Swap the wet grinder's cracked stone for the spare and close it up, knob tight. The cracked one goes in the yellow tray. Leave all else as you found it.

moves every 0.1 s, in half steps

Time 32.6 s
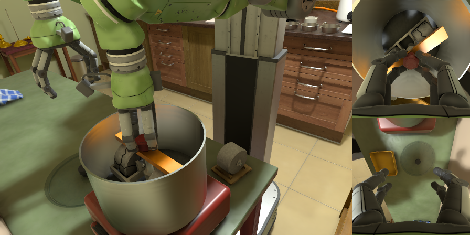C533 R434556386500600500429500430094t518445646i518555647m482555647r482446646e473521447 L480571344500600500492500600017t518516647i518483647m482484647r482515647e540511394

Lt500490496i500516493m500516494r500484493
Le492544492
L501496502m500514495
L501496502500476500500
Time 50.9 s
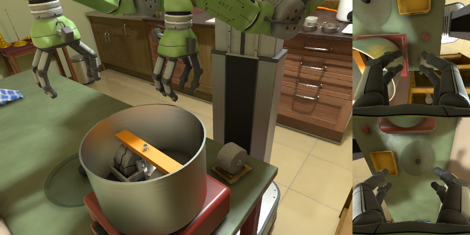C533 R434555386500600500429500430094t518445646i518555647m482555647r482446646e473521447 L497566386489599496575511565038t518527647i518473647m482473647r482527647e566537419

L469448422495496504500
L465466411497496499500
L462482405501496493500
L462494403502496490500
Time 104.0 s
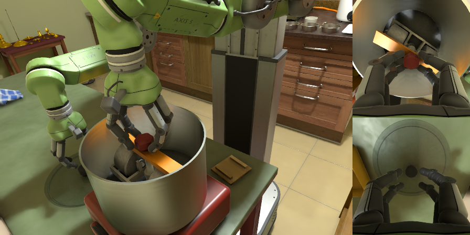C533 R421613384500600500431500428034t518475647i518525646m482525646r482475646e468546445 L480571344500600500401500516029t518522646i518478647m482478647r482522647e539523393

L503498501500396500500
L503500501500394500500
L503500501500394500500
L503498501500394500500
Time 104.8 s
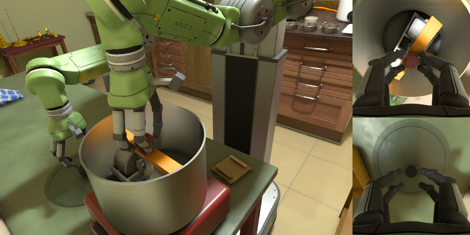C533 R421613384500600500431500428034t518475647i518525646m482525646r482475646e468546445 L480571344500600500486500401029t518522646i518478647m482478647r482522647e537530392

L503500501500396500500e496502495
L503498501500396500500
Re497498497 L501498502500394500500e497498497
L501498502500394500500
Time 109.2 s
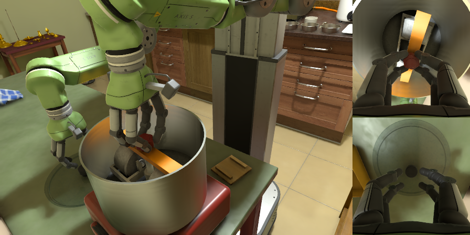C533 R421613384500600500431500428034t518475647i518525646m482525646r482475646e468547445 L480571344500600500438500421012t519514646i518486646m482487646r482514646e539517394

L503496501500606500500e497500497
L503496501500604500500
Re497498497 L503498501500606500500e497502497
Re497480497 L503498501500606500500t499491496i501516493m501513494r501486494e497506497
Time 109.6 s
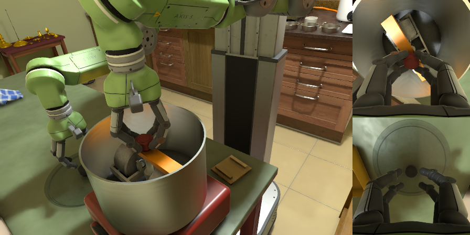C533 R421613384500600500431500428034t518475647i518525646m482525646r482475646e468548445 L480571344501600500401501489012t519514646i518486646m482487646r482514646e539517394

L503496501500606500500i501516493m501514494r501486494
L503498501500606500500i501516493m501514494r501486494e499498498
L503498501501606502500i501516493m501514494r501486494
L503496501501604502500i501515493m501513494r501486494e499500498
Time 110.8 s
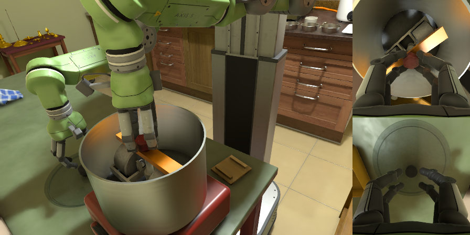C533 R421613384500600500431500428034t518475647i518525646m482525646r482475646e468547445 L480571344500600500494500600020t519518646i518482646m482484646r482517646e540516394

Lt499504500i500494500m500492500r500505500
Lr500503501
Li500499500m500498500
hold
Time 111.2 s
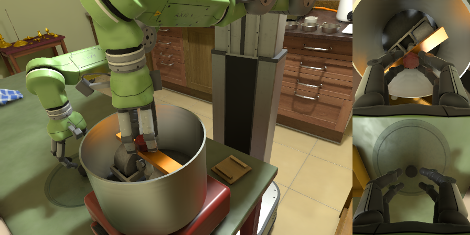C533 R421613384500600500431500428034t518475647i518525646m482525646r482475646e468547445 L480571344500600500494500600029t518522646i518477646m482476646r482523647e540516394

L503500501500470500500m500501500
L503500501500426500500
L501498502500400500500
L501498502500394500500
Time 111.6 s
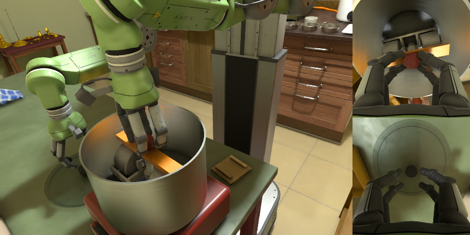C533 R421613384500600500431500428034t518475647i518525646m482525646r482475646e468547445 L480571344501600500450500587029t518522646i518477646m482477646r482523647e539518393

L501498502498396501500
L503498501498396501500
L503498503500394500500
L503498501500394500500
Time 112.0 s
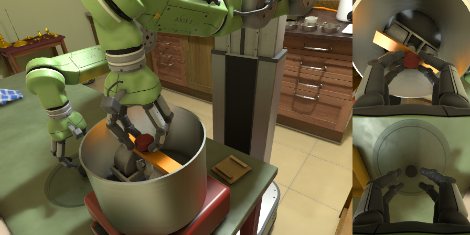C533 R421613384500600500431500428034t518475647i518525646m482525646r482475646e468547445 L480571344500600500403500525029t518522646i518477646m482477646r482523647e539523393

L503498501500394500500
L503500501500396500500
L503500501500396500500
L501498502500394500500
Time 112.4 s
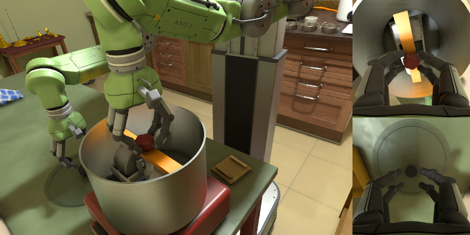C533 R421613384500600500431500428034t518475647i518525646m482525646r482475646e468547445 L480571344500600500419500441029t518522646i518477646m482477646r482523647e538527392

L501498502500394500500
L503498503500396500500
L503500503500396500500
L503498501500394500500e495506493
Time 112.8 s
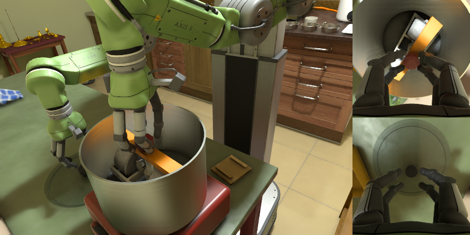C533 R421613384500600500431500428034t518475647i518525646m482525646r482475646e468547445 L480571344500600500486500401029t518522646i518477646m482477646r482523647e537531392

L501498502500394500500e496498495
L503498501500396500500e496498495
L503500501500396500500e496500495
L503498501500396500500e498498496
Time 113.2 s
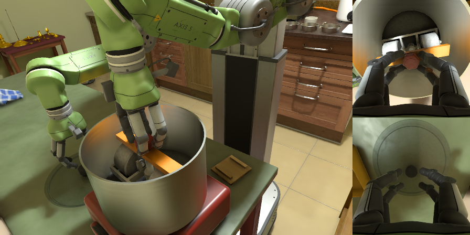C533 R421613384500600500431500428034t518475647i518525646m482525646r482475646e468546445 L480571344500600500560500420029t518522646i518477646m482477646r482523647e537531392

L501498502500394500500
Re497500497 L502498504500394500500e497500499
L503498503500394500500e500496500
L503498501500396500500e498498496
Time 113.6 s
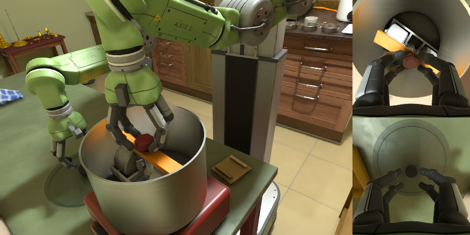C533 R421613384500600500431500428034t518475647i518525646m482525646r482475646e468547445 L481571344500600500599500487029t518522646i518477646m482477646r482523647e537531392

L503498501500396500500e498500496
L503498501500394500500e499500498
L503500501500394500500e499500498
L503498501498394501500
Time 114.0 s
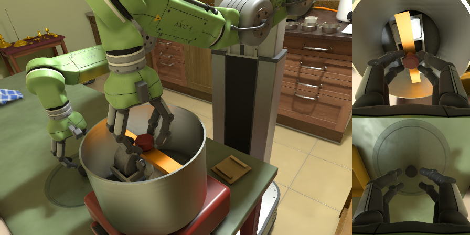C533 R421613384500600500431500428034t518475647i518525646m482525646r482475646e468547445 L481571344500600500579500561029t518522646i518477646m482477646r482523647e537531392

L503498501498394501500e497504497
L501500502500394500500i500501500r500498500
L502500504500396500500t500495500i500506500m500506500r500495500
L503498503500396500500t500491500i500505500m500510500r500495500
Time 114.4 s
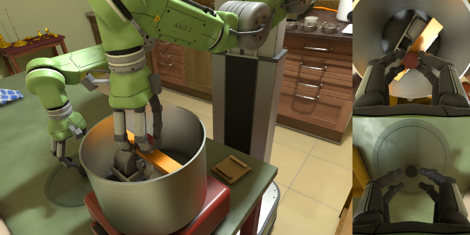C533 R421613384500600500431500428034t518475647i518525646m482525646r482475646e468546445 L480571344500600500521500598026t518521646i518479646m482478646r482521647e537533391

L503496501500426500500t500496500i500505500m500504500r500495500
L503498501500468500500i500505500m500504500r500495500
Lt500497499i500504499m500503499r500496499
Lt500492497i500509496m500510496r500491496
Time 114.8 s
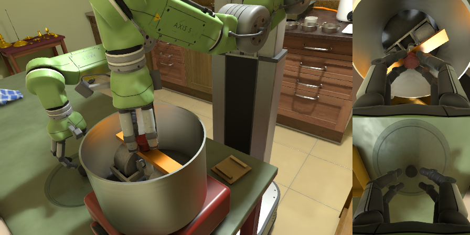C533 R421613384500600500431500428034t518475647i518525646m482525646r482475646e468546445 L480571344500600500487500599018t518517646i518484647m482484646r482516647e536535391

Lt500490496i500511495m500513495r500488494
Lt500492497i500509496m500510496r500491496
L503498501500502500500m500509497
L503498501500532500500
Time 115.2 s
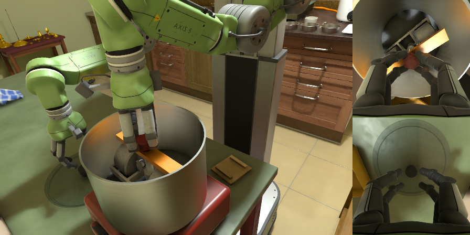C533 R421613384500600500431500428034t518475647i518525646m482525646r482475646e468546445 L480571344501600500491500600015t519515646i518485646m482486646r482514645e536535391

Re497500497 L503498501501574502500e503484501
L503498501501598502500m500508497
L503498501500604500500i500510497m500509497r500491497
L501498502498606501500t500491497i500512496m500511496r500489496
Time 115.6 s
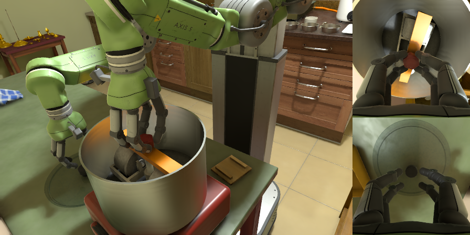C533 R421613384500600500431500428034t518475647i518525646m482525646r482475646e468546445 L480571344500600500559500581015t519515646i518484646m482486645r482514645e537531391

L502498504500606500500t500490496i500514495m500513495r500488495
L503498503500606500500
L501498502500604500500i500514494
L502498504500604500500m500513494r500487494
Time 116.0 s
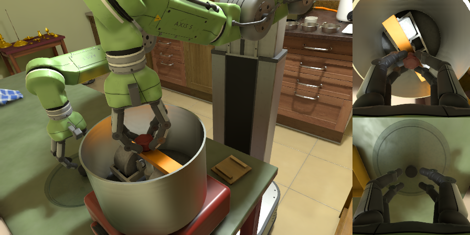C533 R421613384500600500431500428034t518475647i518525646m482525646r482475646e468546445 L480571344500600500599500514014t519514646i518485646m482486645r482513645e538528392

L503498503500606500500r500487495
L503498503500606500500
L503498503500606500500
L503496503500604500500
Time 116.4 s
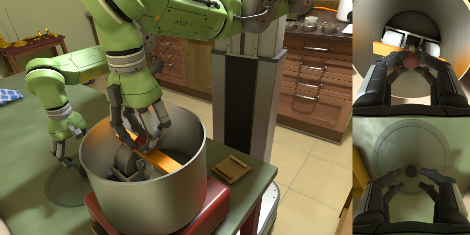C533 R421613384500600500431500428034t518475647i518525646m482525646r482475646e468547445 L480571344500600500585500447013t519514645i518485645m482486645r482513645e539525393

L503496503500604500500
L503498503500604500500
L503498503500606500500
L503498503500606500500
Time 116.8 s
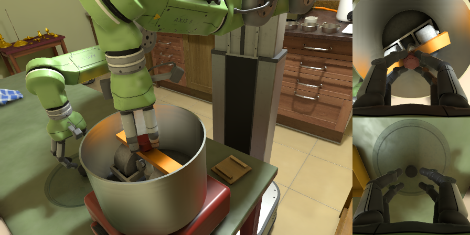C533 R421613384500600500431500428034t518475647i518525646m482525646r482475646e468547445 L480571344500600500522500403013t519514645i518485645m482487645r482513645e539521393

L503498503500606500500
Re497500497 L503498503500606500500e500474500
L505498502500604500500e499486498
L504496500500604500500
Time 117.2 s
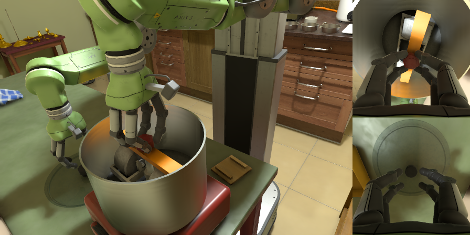C533 R421613384500600500431500428034t518475647i518525646m482525646r482475646e468547445 L480571344500600500446500416013t519514645i518485645m482487645r482514645e539517394

L503498501500604500500e497498497
L503498501500606500500
L504496500500606500500e498504496
L503498501500606500500
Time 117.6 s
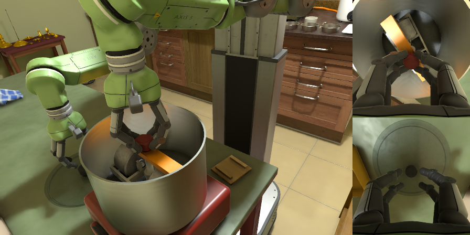C533 R421613384500600500431500428034t518475647i518525646m482525646r482475646e468548445 L480571344501600500402500479013t519514645i518485645m482487645r482514645e539517394

Re497498497 L503498501500604500500e498502496
L503498501500604500500
Re497494497 L503498501500606500500e498500496
L503498501500606500500
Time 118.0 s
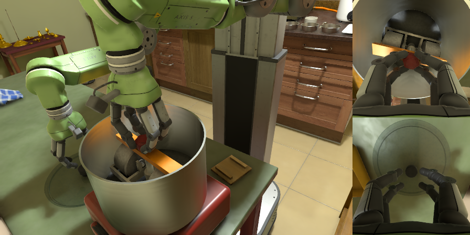C533 R421613384500600500431500428034t518475647i518525646m482525646r482475646e468548445 L480572344500600500422501563013t519514645i518485645m482487645r482513645e539517394

Re497496497 L503498501500606500500m500513495e498500496
L503498501500606500500t499494497i500510496m500510496r500490496
L503498501500604500500t499500499i500502499m500501499r500499499
Re497496497 L503498501500574500500t499507501i500494501m500493501r500507501e498496496
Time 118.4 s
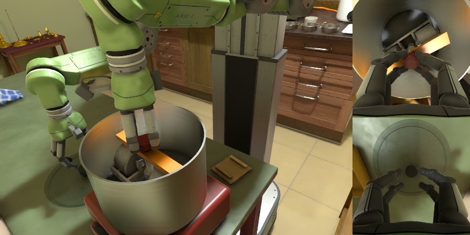C533 R421613384500600500431500428034t518475647i518525646m482525646r482475646e468548445 L480571344500600500487500599016t519516645i518484646m482486645r482515645e540515394

L503498501500532500500t499508501i500492501m500491501r500509501
Re497484497 Lt499507501i500492501m500491501r500509501e497504497
Lt500503501i500496501m500495501r500505501
Lr500501500
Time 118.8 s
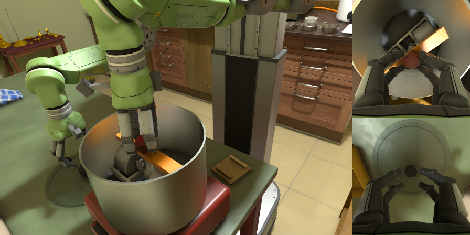C533 R421613384500600500431500428034t518475647i518525646m482525646r482475646e468546445 L480571344500600500494500600030t518523647i518477647m482477646r482523647e540516394

Lm500500501
Lm500501500
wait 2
L502498504500468500500
L502498504500426500500
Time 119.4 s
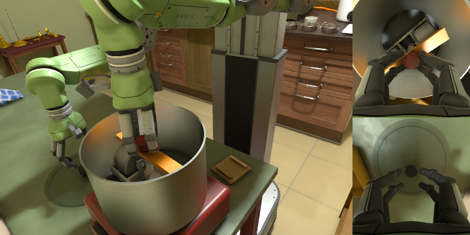C533 R421613384500600500431500428034t518475647i518525646m482525646r482475646e468546445 L480571344500600500485500599030t518523647i518477647m482477647r482523646e540517394

L503498501500402500500
L502498499500396500500
L501498502501394502500
L503498501498394501500
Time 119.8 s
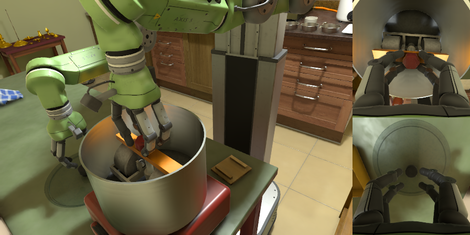C533 R421613384500600500431500428034t518475647i518525646m482525646r482475646e468546445 L480571344500600500421500561030t518523647i518477647m482477647r482523646e539521393

L503498501500396500500
L503498501500396500500
L501498502500396500500
L502500504500394500500
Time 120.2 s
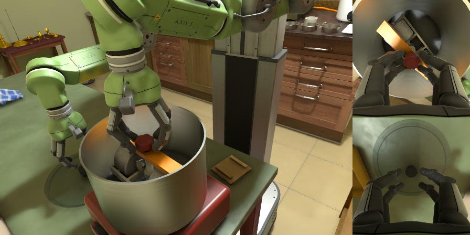C533 R421613384500600500431500428034t518475647i518525646m482525646r482475646e468546445 L480571344500600500401500487030t518523647i518477647m482477647r482523646e538525393

L503500503500394500500
L503500501500396500500
L503498501500394500500
L503498501500396500500
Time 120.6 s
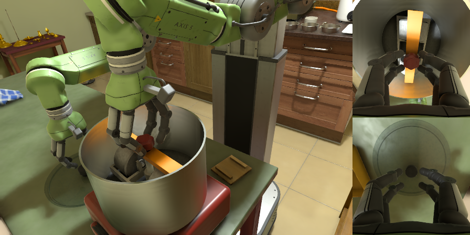C533 R421613384500600500431500428034t518475647i518525646m482525646r482475646e468546445 L480571344500600500441500419030t518523647i518477647m482477647r482523646e538529392

L501498502500396500500
L501498502500396500500e493508494
L503498501500394500500
Re497500497 L503500503500394500500e497498497
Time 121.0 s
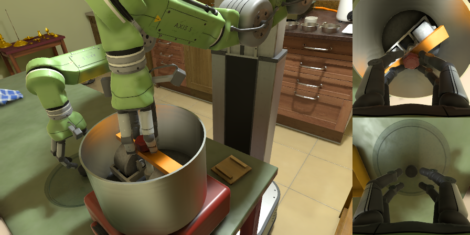C533 R421613384500600500431500428034t518475647i518525646m482525646r482475646e468546445 L480571344500600500505500400030t518523647i518477647m482477647r482523646e537532392

L503498501500396500500
L503498501500394500500
L503498501500394500500
L503500501500396500500
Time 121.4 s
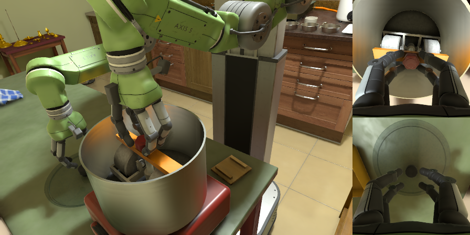C533 R421613384500600500431500428034t518475647i518525646m482525646r482475646e468546445 L481571344500600500581500442030t518523647i518477647m482477647r482523646e537534391

L501498502500396500500
L501498502500394500500
L503498501500394500500
L503498501500396500500
